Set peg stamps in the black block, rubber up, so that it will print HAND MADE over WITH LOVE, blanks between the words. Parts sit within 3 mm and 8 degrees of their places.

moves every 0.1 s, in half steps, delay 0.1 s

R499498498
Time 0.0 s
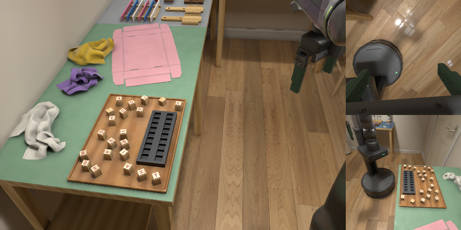C543 R578614398500600500582500557110e558533310

B504498500
R499500498 B514491500
B528483500
B539477500
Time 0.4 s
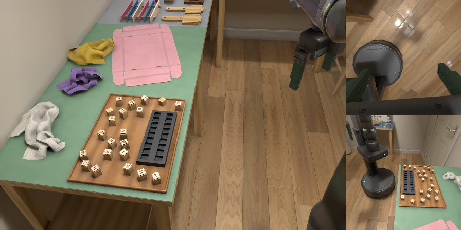C543 R578613404500600500582500557110e557533317

B546473500
B546472500
B542475500
B533480500
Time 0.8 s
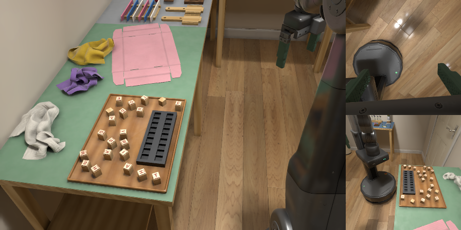C543 R576614425500600500582500557110e556533335

B521488500
B508495500
hold
hold
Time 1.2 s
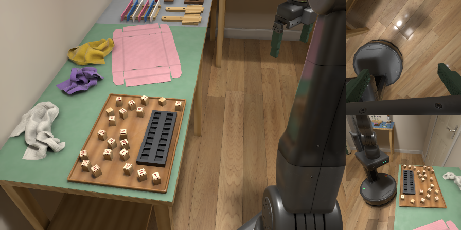C543 R575614434500600500582500557110e555533346

hold
hold
hold
hold
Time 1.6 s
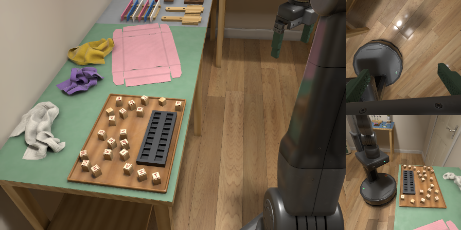C543 R576614434500600500582500557110e555533346

R496500497500498500460
R485500492500488500460
R467502483500476500460
R440510470500456500460
R419518460500436500460
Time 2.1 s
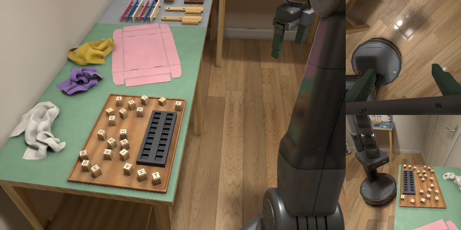C543 R572614432500600500577500564080e554532344

R408526454500426500462
R405530454501424502500
R402536453501424502500
R402542453500424500500
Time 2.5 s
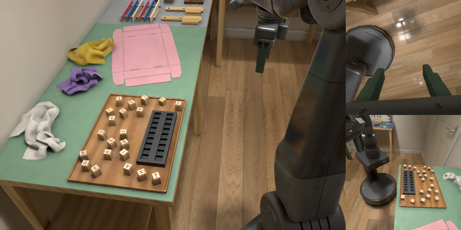C543 R553620423500600500533500594051e552531336

R402546453500424500500
R403550454499422503500
R403552454499422503500
R403556454501424502500
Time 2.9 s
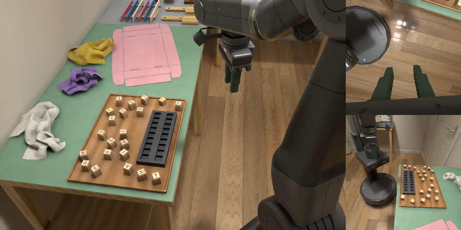C543 R532630413500600500475500597032e550531332

R402560453501424502500
R403562454498424501500
R403564454498424501500
R403568454499424503500
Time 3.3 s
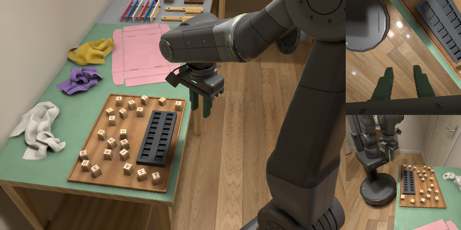C543 R510643403501600500426500567032e545531335

R403570454501422502500
R403572454501422502500
R403576454499424503500
R407574457498428501500
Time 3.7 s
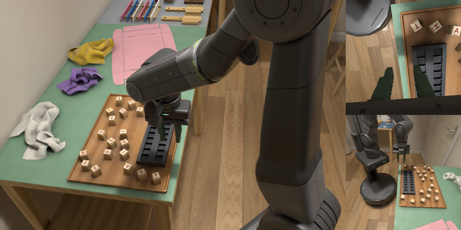C543 R487660391501600500400500506032e525536343

R419566463498438501500
R436552470499450503500
R460532482501468502500
R480516492501484502500
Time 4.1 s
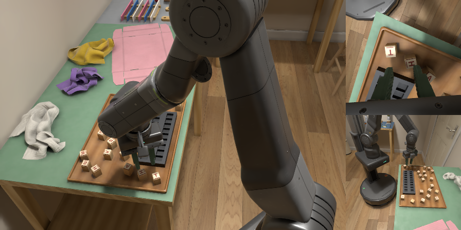C543 R472672384501600500406501466032e513541345

R495506498
hold
hold
hold
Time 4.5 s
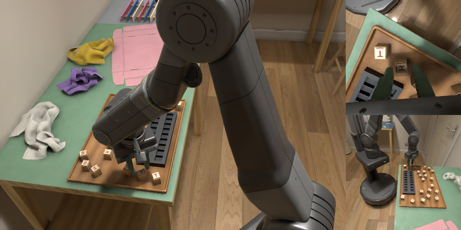C543 R469675383500600500409500459032e510542345

hold
hold
hold
R504498498
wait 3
R505510502
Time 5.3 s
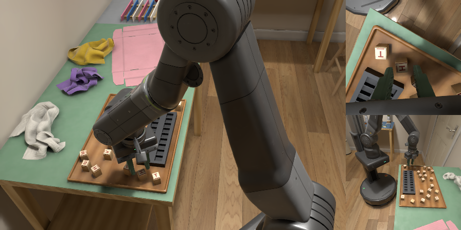C543 R469675383500600500409500459032e510542345

R506520504
R505526502
R502528499
R502522499
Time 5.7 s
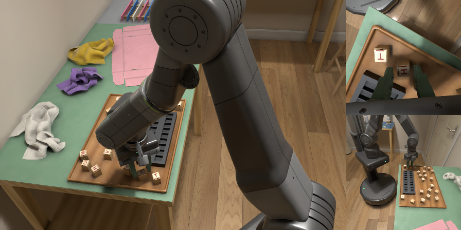C543 R470679384500600500409500459032e507544347

R502510499500500500468
R502504499
R502502499
hold
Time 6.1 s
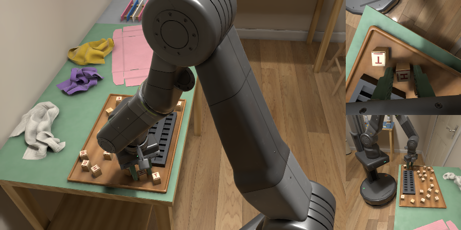C543 R470682384500600500409500459021e505545348

hold
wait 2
R502474499
R503450501
R503444510500502500500
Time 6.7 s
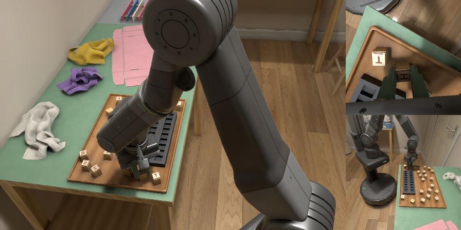C543 R470680384500600500409500460021e506544347

R506452526500506500500
R509468558500516500500
R514482587500524500500
R518494607500530500500
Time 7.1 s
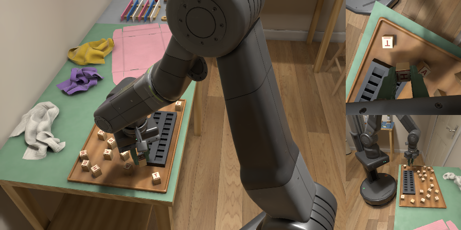C543 R471670390500600500406500465021e513541347

R518498616500532500500
R519500618502532499500
R519500618502532499500
R520502615503532501500
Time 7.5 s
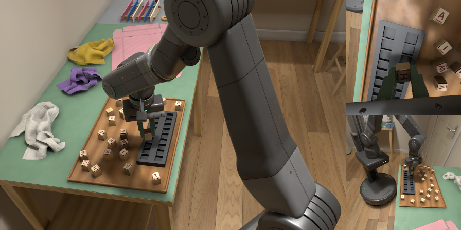C543 R475669418500600499400500491021e512548364

R518504612503532501500
R517506597502528499500
R513506576500522500500
R508504547501514502500
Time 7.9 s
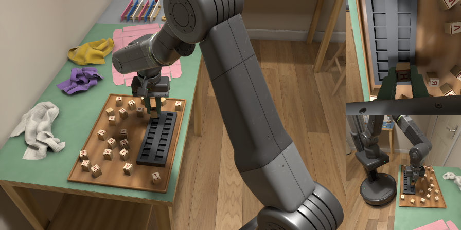C543 R479671441500600499401500514021e511555377

R504500522
R501498506502502499500
R500498500
hold
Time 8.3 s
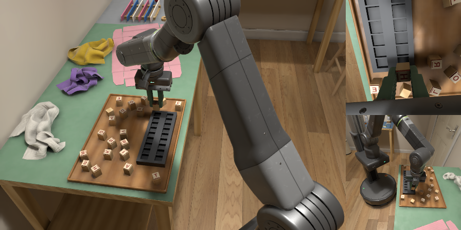C543 R479671446500600500402500518021e511556379

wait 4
R501500497
hold
R501498497
hold
hold
R502514499
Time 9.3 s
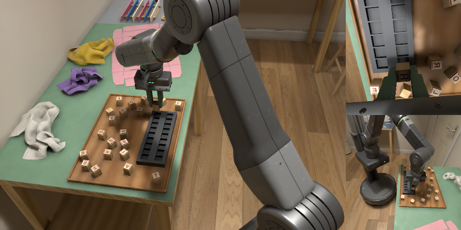C543 R479671446500600500402500518021e511556379

R502530499
R502534499
R500528500
R500520500
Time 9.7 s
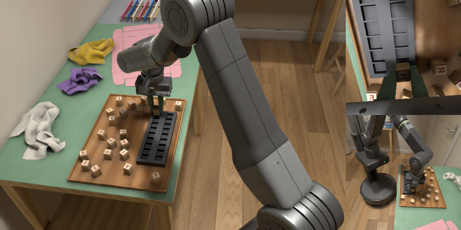C543 R479678446500600500402500518021e509559382

R501514497500500500511
hold
hold
R502498499
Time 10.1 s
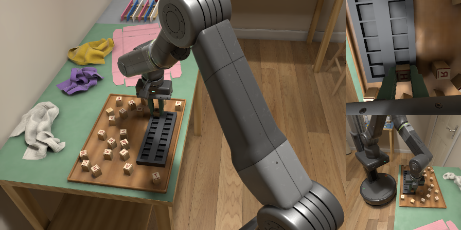C543 R479680446500600500402500518021e508560382

hold
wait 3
R499476498
R496454497500504500500
R479458495500522500500
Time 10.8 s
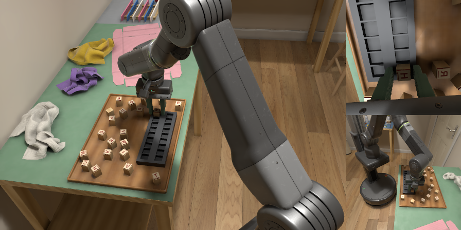C543 R479678446500600500402500518032e509559382

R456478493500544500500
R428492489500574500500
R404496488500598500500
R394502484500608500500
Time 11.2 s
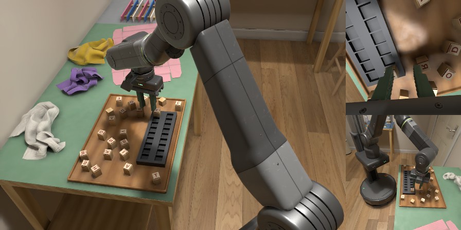C543 R470672445500600500413500550032e506559379

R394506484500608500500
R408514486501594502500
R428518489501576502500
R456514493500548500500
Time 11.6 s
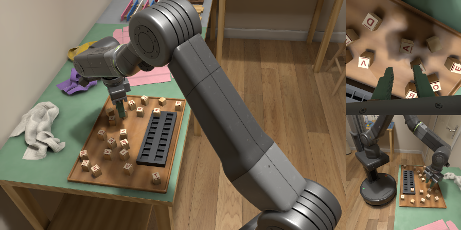C543 R447674442500600500473500596032e494567378

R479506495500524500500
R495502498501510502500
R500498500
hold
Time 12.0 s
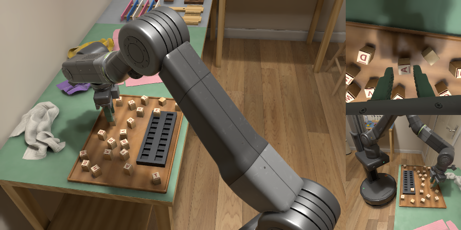C543 R440676441500600500497500600032e490570378

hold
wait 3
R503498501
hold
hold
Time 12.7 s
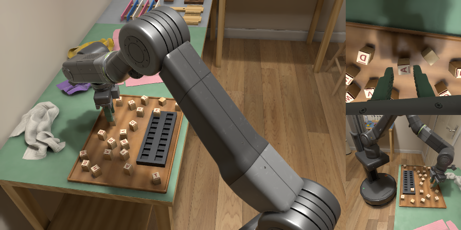C543 R440676441500600500497500600032e490570378

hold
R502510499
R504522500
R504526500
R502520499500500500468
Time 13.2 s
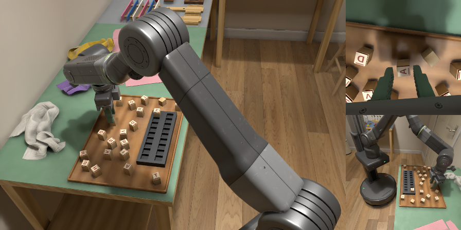C543 R440679441500600500497500600032e489571378

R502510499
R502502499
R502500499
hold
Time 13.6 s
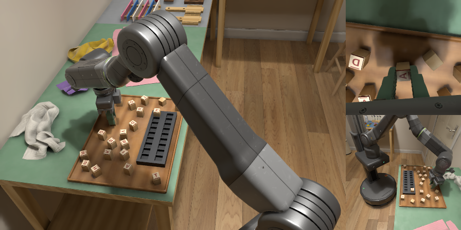C543 R441682441500600500497500600021e489573379

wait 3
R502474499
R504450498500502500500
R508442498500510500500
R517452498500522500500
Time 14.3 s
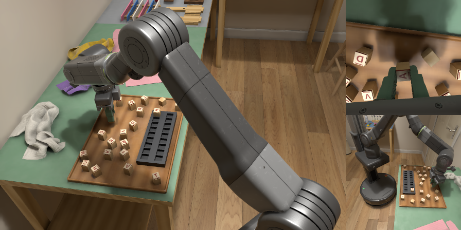C543 R441676441500600500497500600021e490570378

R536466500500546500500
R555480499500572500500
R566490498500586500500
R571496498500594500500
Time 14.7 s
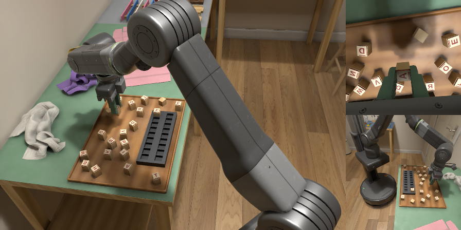C543 R448669441500600500531500595021e496564376

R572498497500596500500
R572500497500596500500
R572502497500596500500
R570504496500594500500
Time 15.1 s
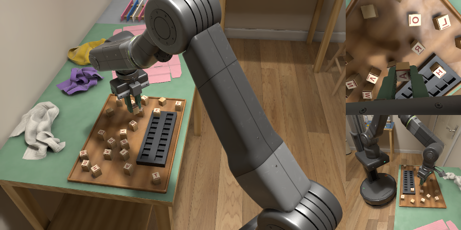C543 R463669441500600500586500551021e504558375

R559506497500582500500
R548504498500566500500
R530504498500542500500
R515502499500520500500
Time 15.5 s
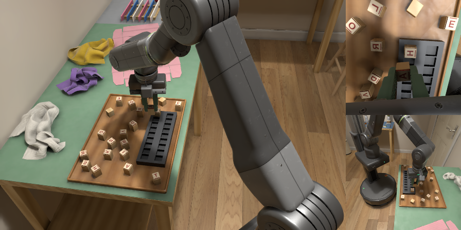C543 R476670440500600500600500491021e510554375

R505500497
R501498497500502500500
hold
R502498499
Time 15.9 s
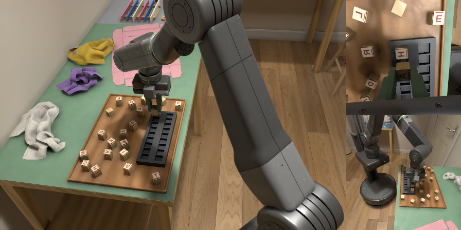C543 R478671440500600500598500482021e511554376

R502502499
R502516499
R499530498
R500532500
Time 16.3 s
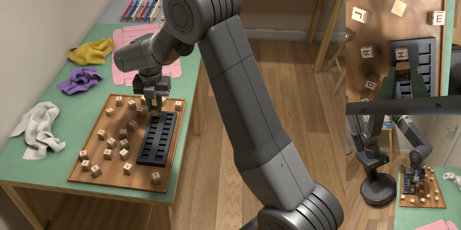C543 R478672440500600500598500482021e510555376

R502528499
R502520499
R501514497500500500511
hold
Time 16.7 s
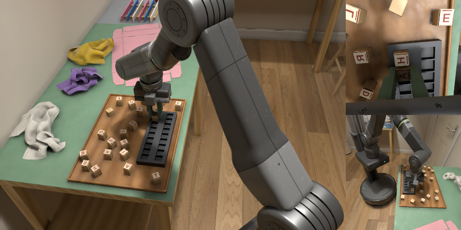C543 R478678440500600500598500482021e508557379

hold
hold
hold
hold
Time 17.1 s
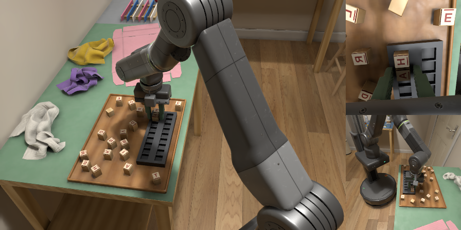C543 R478679440500600500598500482032e508558379

R500476500
R496456497500496500500
R483460484500484500500
R462478470500468500500
